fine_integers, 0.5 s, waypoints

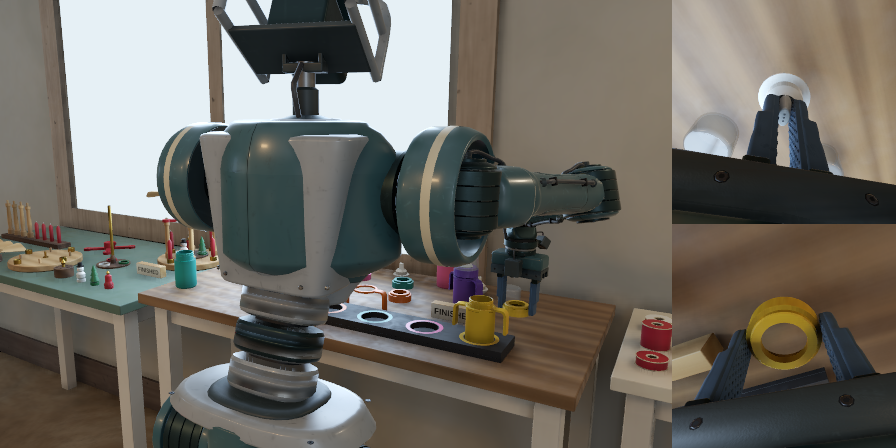R 581 -174 56, 1 0 -100, -12 -99 0, 58. L 534 371 73, 2 0 -100, -79 61 -1, 11. Base. Camera -666 -482 483, 83 52 -19, 53 -85 0
58144,-17416,5623,-31343,1849,-78,5801,53354,37149,7341,-13741,28033,-78,1055,0,0,0

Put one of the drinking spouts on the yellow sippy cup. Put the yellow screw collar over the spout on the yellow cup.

45951,-23941,11325,-31070,-4642,2,5016,50566,21143,11308,-16624,26516,-133,733,-1,0,0
